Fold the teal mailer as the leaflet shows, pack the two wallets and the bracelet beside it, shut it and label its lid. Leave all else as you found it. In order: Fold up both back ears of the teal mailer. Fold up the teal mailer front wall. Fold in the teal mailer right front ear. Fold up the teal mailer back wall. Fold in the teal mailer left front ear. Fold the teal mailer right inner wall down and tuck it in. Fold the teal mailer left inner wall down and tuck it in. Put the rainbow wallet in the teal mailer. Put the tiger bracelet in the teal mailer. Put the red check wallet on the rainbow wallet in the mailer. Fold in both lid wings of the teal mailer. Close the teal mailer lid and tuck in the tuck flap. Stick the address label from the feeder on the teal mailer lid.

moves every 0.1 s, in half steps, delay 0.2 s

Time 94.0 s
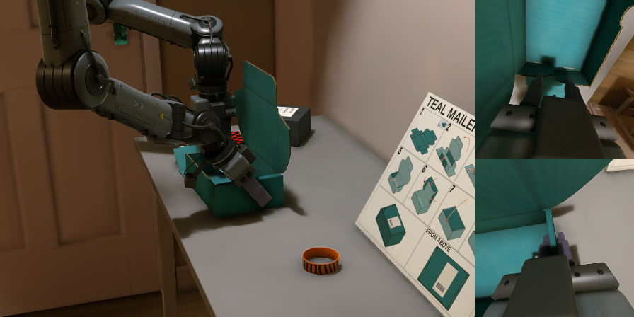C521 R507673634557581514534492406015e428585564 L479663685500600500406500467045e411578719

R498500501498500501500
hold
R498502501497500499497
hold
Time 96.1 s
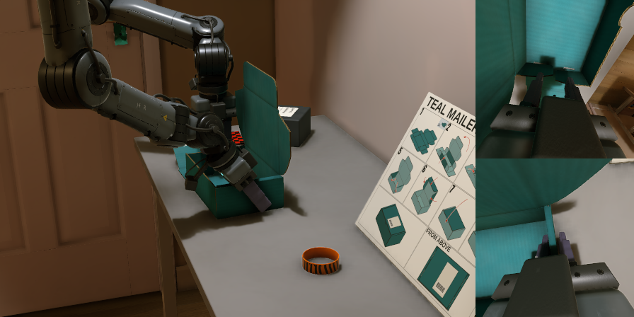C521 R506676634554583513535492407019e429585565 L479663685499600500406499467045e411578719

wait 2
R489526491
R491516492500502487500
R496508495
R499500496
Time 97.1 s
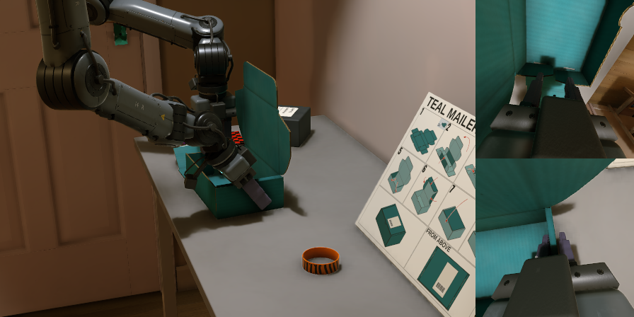C521 R506674634557581513534491406019e428585564 L479663685500600500406500467045e411578719

R501500497
hold
hold
hold
R501502497
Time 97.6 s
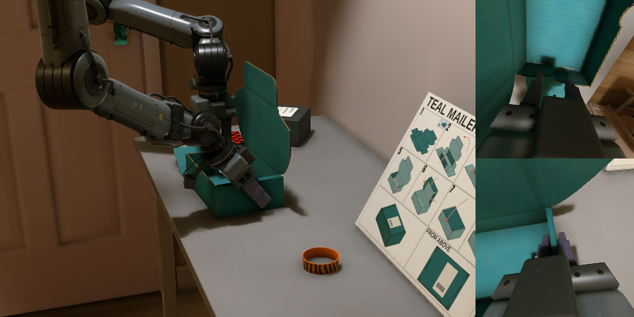C521 R506673634558580513534491406019e428585564 L479663685500600500406500467045e411578719

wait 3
R499506498
R499510496
R497512497
R494518495
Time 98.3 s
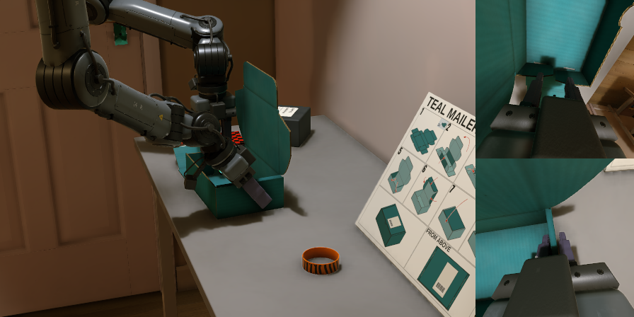C521 R507673634558580513534491406019e428585565 L479663685500600500406500467045e411578719

R492522494
R490526495
R489528493
R487530493
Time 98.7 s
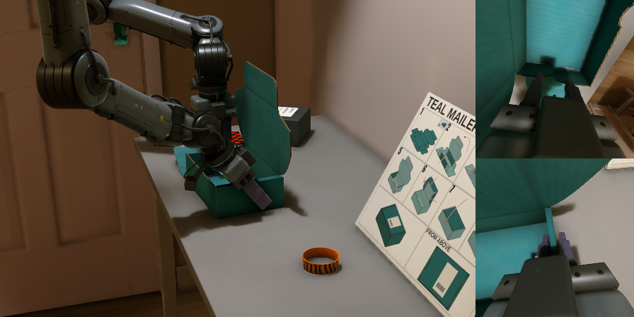C521 R506674634557581513534491406019e428585565 L479663685500600500406500467045e411578719

hold
hold
hold
R490526495500500494500 L494502495497500499535
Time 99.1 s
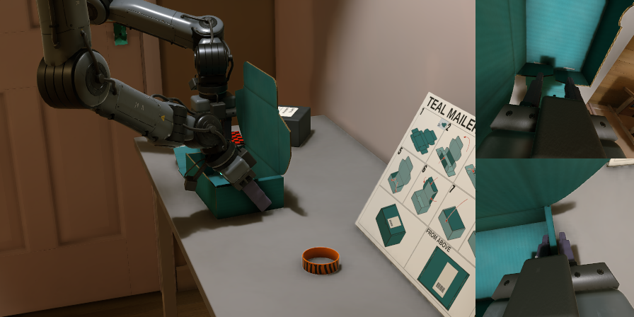C521 R506675634556582513534492406019e428585565 L479663685500600500406500467045e411578719

L500486485495500497500
L511480463488500495500
L523484445484498495500
L525502438481498493500
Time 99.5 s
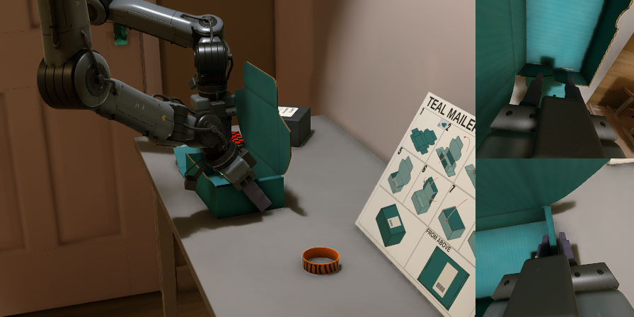C521 R506675633555582513534492406019e428585565 L480661683501600497406500467048e411578718

L522520437479500492500
L519536440479500492500
L518546442479500494500
L515548447481500493500
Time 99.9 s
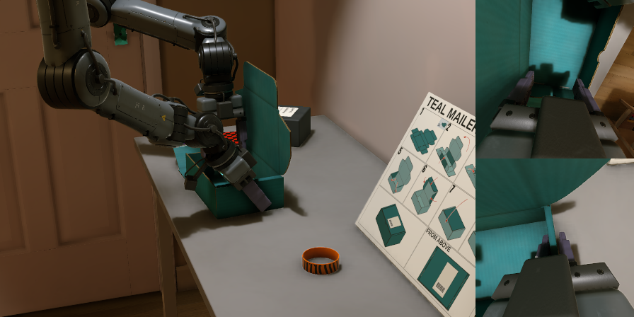C521 R506675633555582513534492406019e428585565 L486662669506598482406500466080e413579714

L512546452483500493500
L509538462486500494500
L506526473491500497500
L500514487
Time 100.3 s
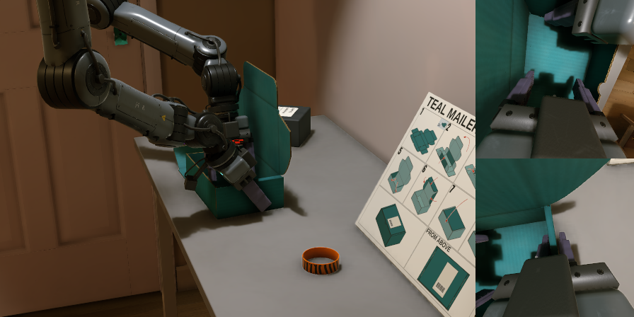C521 R506675633555582513534492406019e428585565 L490672658511594469406499466080e417579708

L496506495
hold
hold
hold
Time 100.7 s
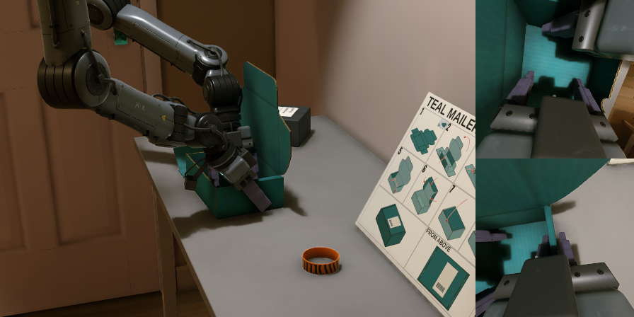C521 R506675633555582513534492406019e428585565 L491675655512593466406500466080e418579707

hold
L494502500
L492504500
L492504500
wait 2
R495514497504500492500
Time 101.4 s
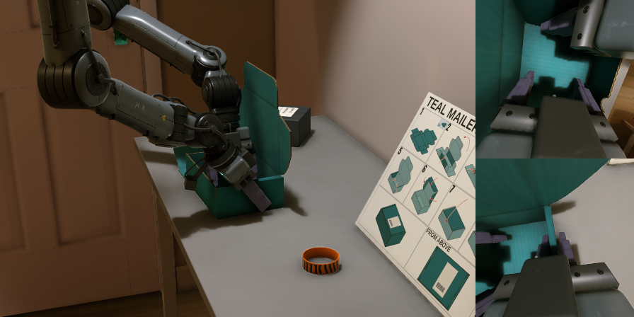C521 R506675633555582513534492406019e428585565 L490675655512593466406500466080e418579707

R498504501506500494515
R503496501509500495500
R503492501509500495500 L498500501
R503488501510500497500
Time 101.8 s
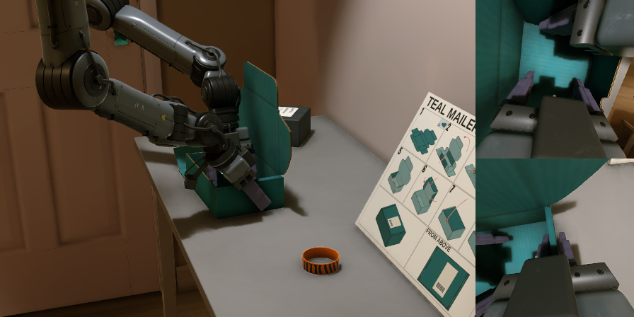C521 R506674634555582515534495406019e428585564 L490675656512593466406499466080e418579707

R503486501510500499500
hold
R500496500
hold
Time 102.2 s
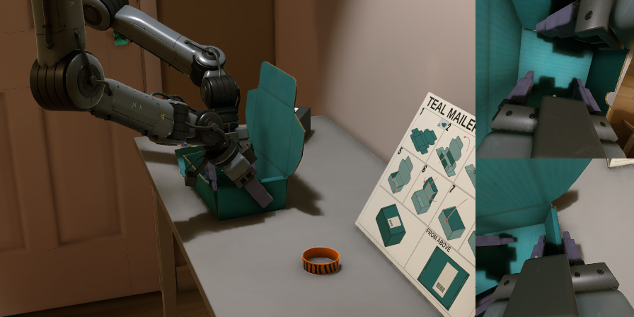C521 R507672634555581520534500406034e427585561 L490675656512593466406499466080e417579707

R500502500500500500497
R500502500500500500496
R500500500500500500509
hold
hold
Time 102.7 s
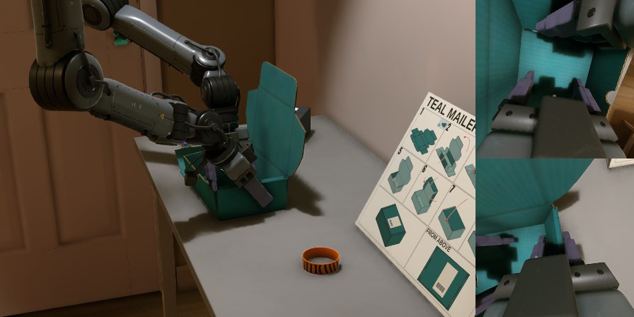C521 R506672634555581520534500406035e426585561 L490675656512593466406499466080e417579707

R500502500
hold
hold
hold
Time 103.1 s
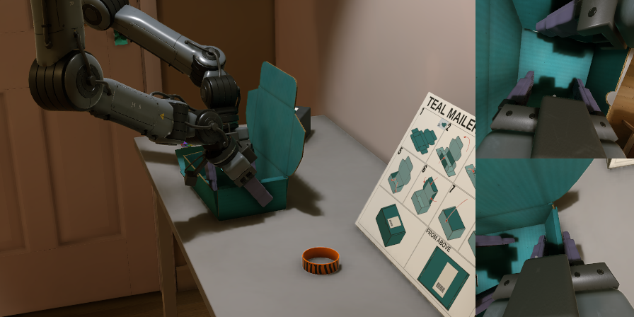C521 R506672634555581520534500406034e426585561 L490675656512593466406499466080e417579707

hold
R500502500
hold
R501502502
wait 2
R501502497500500500490
R504502492500500500490
R505502488500500500479
R507500487
R503502491
